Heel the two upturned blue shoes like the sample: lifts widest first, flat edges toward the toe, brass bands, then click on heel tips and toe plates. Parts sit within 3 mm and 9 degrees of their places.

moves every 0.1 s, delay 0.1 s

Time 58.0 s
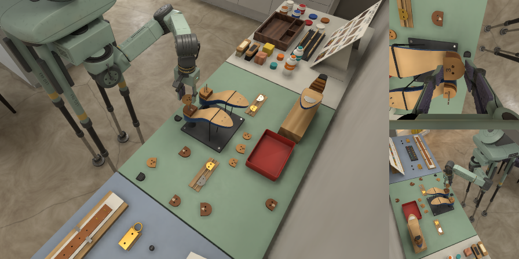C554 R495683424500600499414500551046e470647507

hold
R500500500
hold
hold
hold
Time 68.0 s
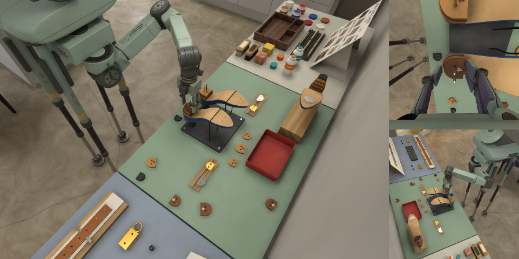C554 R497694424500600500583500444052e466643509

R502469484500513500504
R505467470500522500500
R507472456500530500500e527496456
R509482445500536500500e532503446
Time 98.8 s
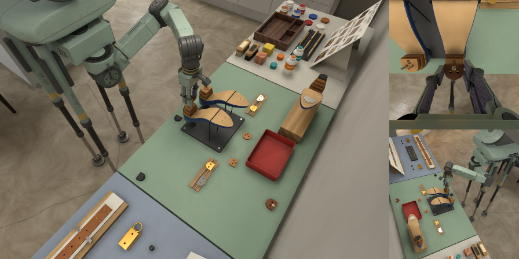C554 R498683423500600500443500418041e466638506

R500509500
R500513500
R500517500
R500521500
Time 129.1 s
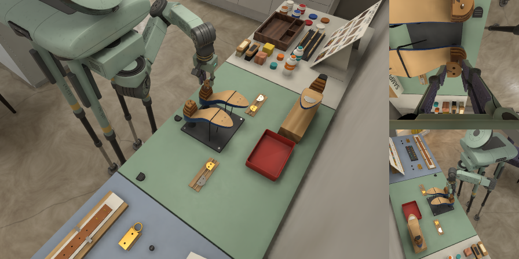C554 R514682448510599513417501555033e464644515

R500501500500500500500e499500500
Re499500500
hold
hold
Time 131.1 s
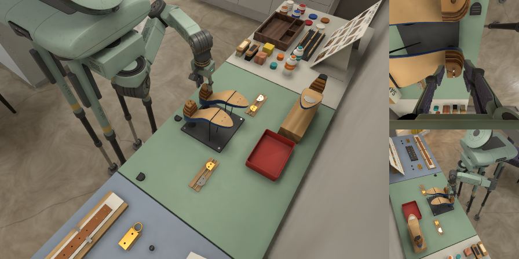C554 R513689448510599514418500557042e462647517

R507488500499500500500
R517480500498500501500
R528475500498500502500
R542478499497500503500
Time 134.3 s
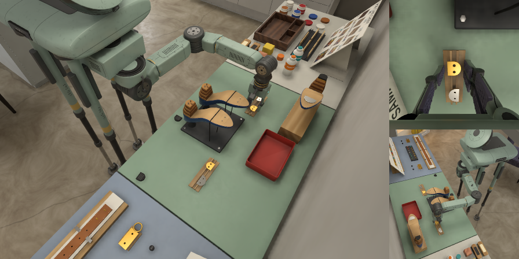C554 R575724448500600500418500557042e500668500

hold
R500499500500500500480
hold
R500500500
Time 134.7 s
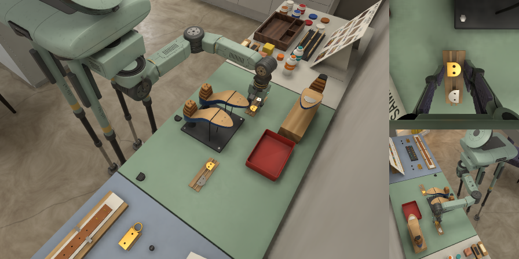C554 R575725448500600500418500557042e500668500

hold
hold
hold
hold
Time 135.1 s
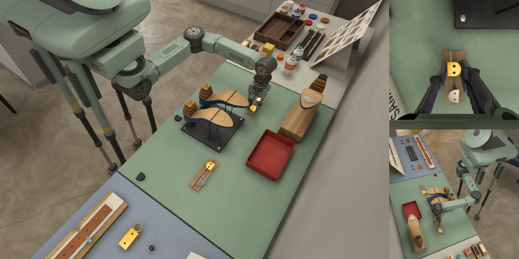C554 R575725448500600500418500557030e500668500

R500501500500500500490
hold
hold
hold
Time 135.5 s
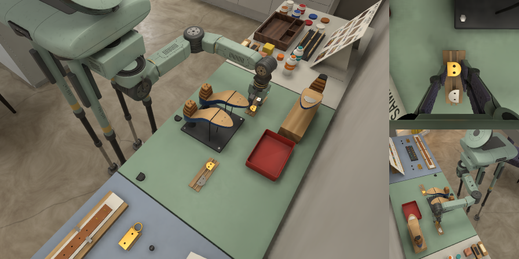C554 R575725448500600500418500557030e500668500

hold
R502494500
R504486500
R505471499
R503459500
R496449500
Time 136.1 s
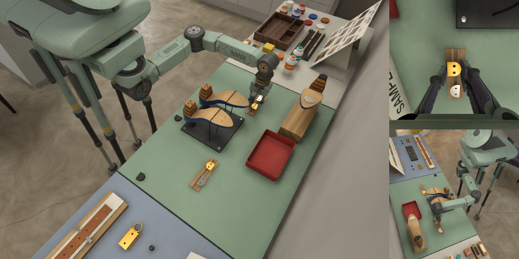C554 R576719448500600500418500557030e501665499

R485448500
R473450501
R462456502
R454463502
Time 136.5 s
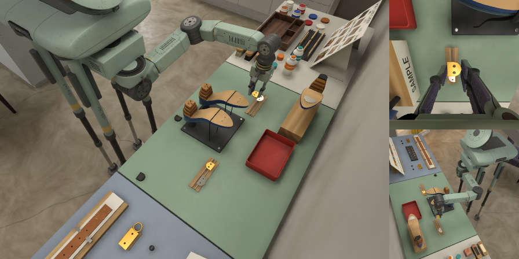C554 R570697448501600500418501557030e497654500

R448469502
R444475503
R442481503
R441488503
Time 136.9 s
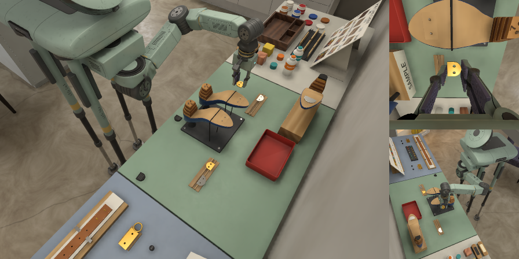C554 R549683449501600500418501557030e484647507

R441495503e457491518
R445503502e454487515
R452508502e461494512
R465510501
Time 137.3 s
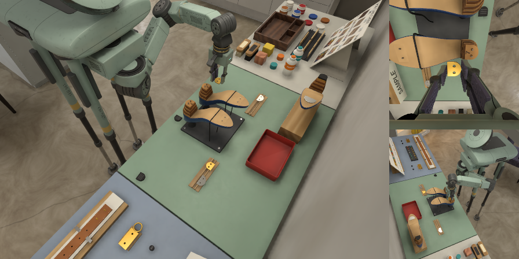C554 R525680450501600500418501557030e466643514

R479508501
R490505500
hold
hold
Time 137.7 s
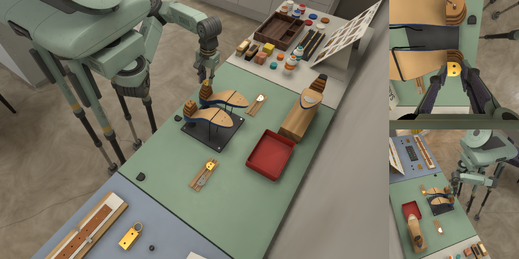C554 R514683450500600500418500557030e458645517

hold
R501502500
R501505500
R500508500
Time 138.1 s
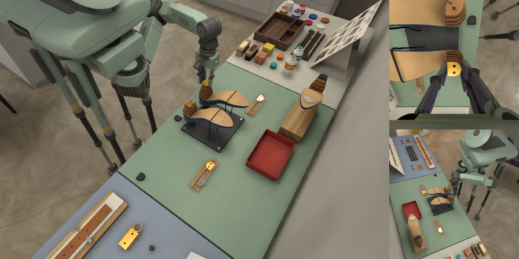C554 R515684450500600500418500557030e459645517

R500509500
R500509500
R500507500
R500504500
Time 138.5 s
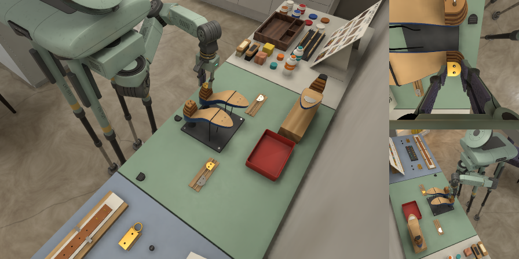C554 R515688450500600500418500557030e459647518

hold
hold
R500501500500500500510
R500501500500500500509
hold
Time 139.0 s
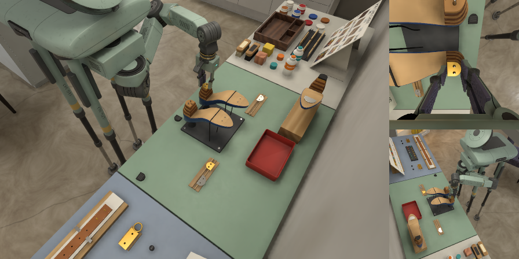C554 R515688450500600500418500557031e459647518

hold
hold
hold
R500498498
R500493494
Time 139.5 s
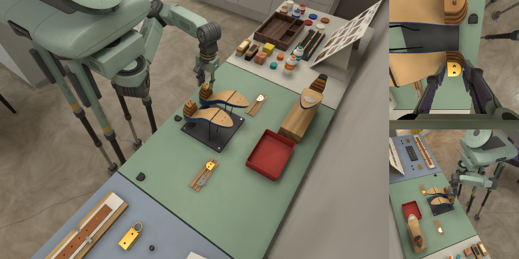C554 R515688450500600500418500557039e459647518

R501486484500500500503
R501479470
R502476457e537481478
R502476447e552490472
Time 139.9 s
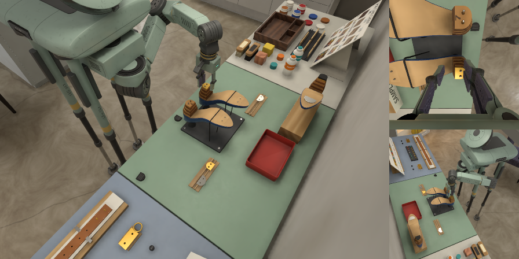C554 R515681440500600500418500557042e464642514

R503481442500501500500e560496466
R503486438e560496459
R502494439e555498455
R502502438e550501452
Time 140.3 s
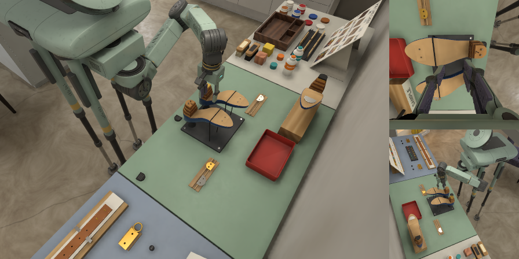C554 R517674415500600500418500558042e488638500

R502511438e542499451
R503521440
R502530446
R502539450499501499500
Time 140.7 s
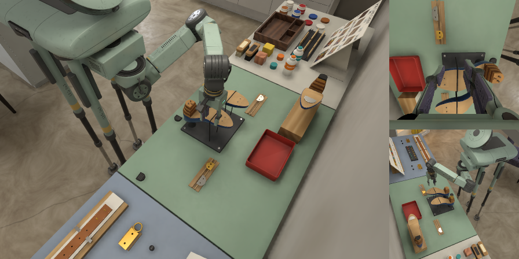C554 R518680390499600501418499558042e507637480

R502546457e529526464
R502552465e527534471
R502554474e520531478
R501551483e513525487
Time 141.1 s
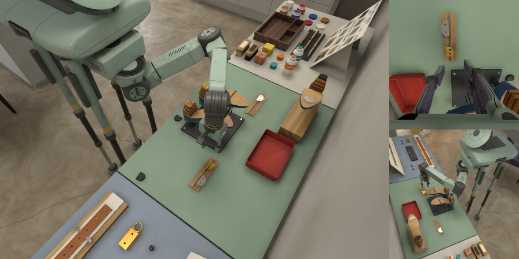C554 R519700372500600501419499558042e519645463

R500542490e508519493
R501529496
R501516499
R500507500
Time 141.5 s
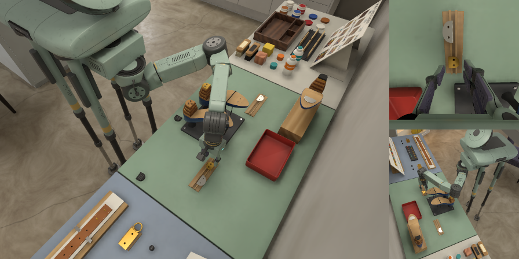C554 R519715368500600500419500558042e523653458

hold
hold
hold
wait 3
R500505500
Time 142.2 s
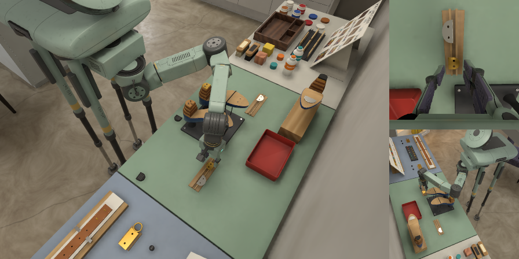C554 R519716368500600500419500558042e523654459

R500511500500499500500
R500517499500498500500
R500519499
R500515500
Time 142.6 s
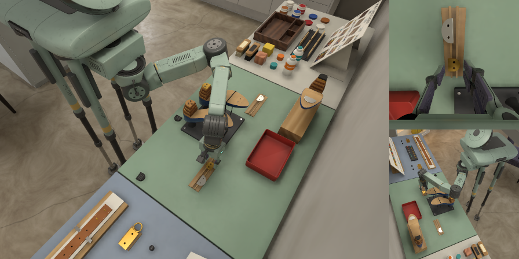C554 R519720368500600500418500557042e524655458

R500509501
R500504500
hold
hold
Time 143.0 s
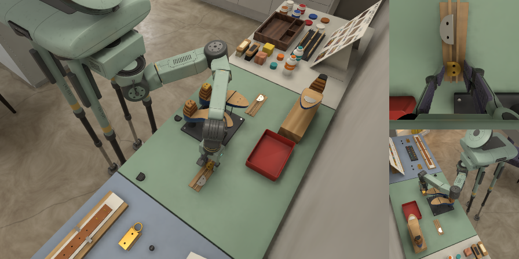C554 R519725368500600500418500557042e524657458

R500500500500500500480
hold
hold
hold
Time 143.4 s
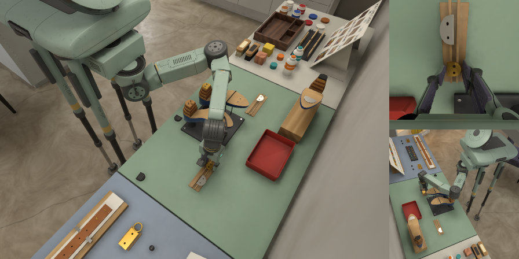C554 R519725368500600500418500557034e524658458

hold
hold
hold
hold
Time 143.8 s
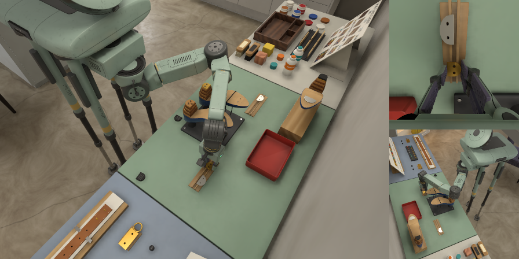C554 R519725368500600500418500557030e524658458

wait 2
R500493502
R499483504
R497468508
R495455513
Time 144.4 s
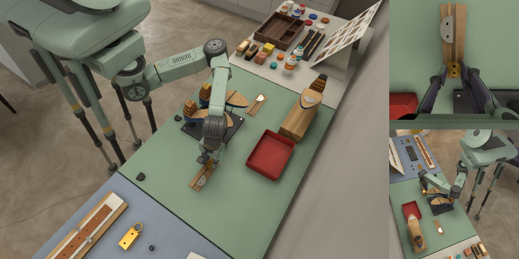C554 R519720369500600500418500557030e524656459

R493447519
R490444525
R487445532
R485449539
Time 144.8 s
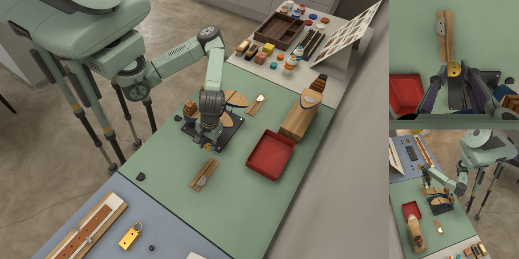C554 R515697378501600499418501557030e518646467

R483459546
R481468552
R479480556
R478492558e461508551
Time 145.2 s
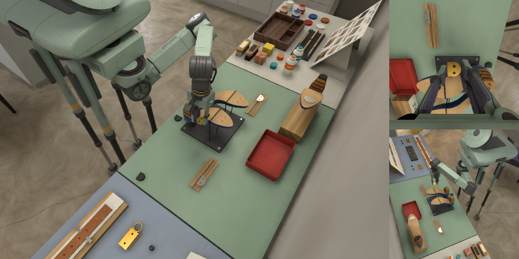C554 R507681398501600499418502557030e507642484

R479502556e454508551
R481508551e450508547
R486510536e458504533
R491508523e472503520
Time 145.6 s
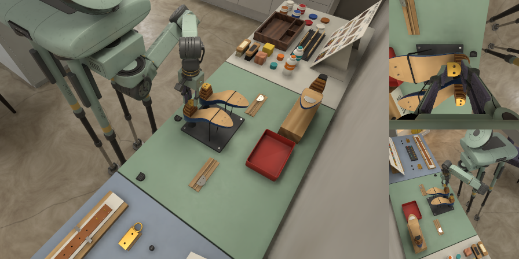C554 R498682420501600499418501557030e488646504

R496504511e488502508
hold
hold
hold
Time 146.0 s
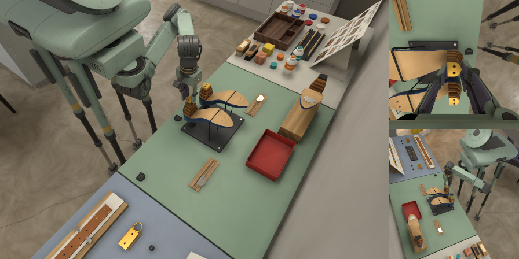C554 R497683424500600500418500557030e480647509

R500502500
R500505499
R500508499
R500509500500501500500
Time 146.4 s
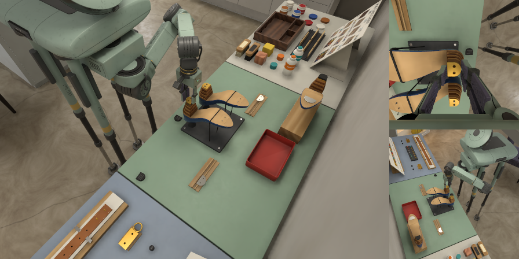C554 R497685424500600500418500557030e480647509

R500509500
R500508500
hold
hold
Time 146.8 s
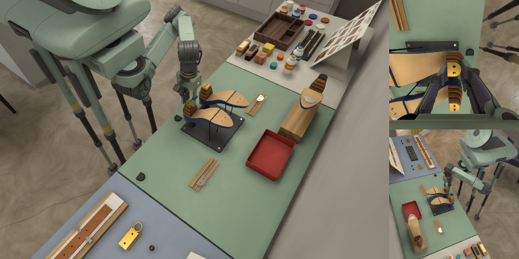C554 R497688424500600500418500558030e481650510

hold
R500501500500500500510
R500501500500500500509
hold
hold
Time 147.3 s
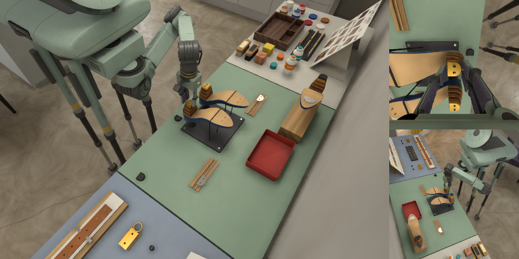C554 R497688424500600500418500558038e481650510

R498498498500502500500
R496495495500505500500
R492491489500513500504
R486488480500524500500
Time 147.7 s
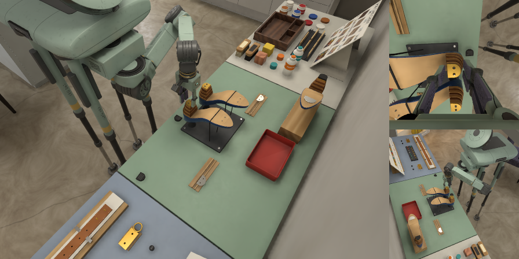C554 R496687422500600500422500562039e482649509

R480490472500534500500e535495472
R475495465500540500500e541494464
R472502462500544501500e545496454
R471507461500546501500
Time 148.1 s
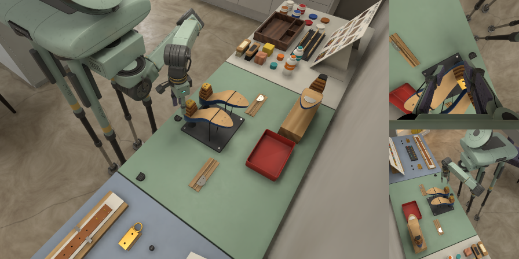C554 R487684409501600500463500593043e496647498

R472512461500546501500
R473516462499546501500
R473519463499546501500e533509436
R473522463499546501500e527511433
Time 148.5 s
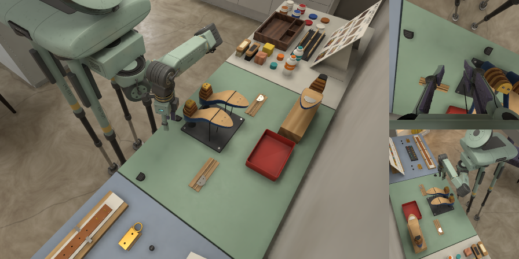C554 R475689393500600500531500595043e515648473

R474523465499545500500e521514433
R475524466499546500500e516518433
R475526465499546500500e511520434
R475527465499545501500e505522437
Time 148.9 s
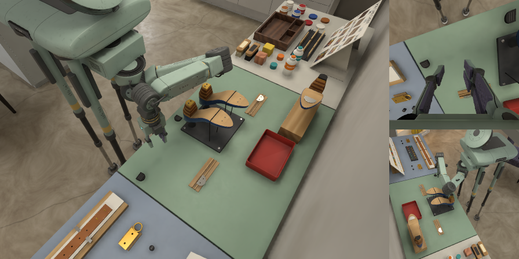C554 R464699378500600501584499555043e526653444

R476528466499546501500
R477528467499546500500
R478527469499543500500
R481523473499536500500
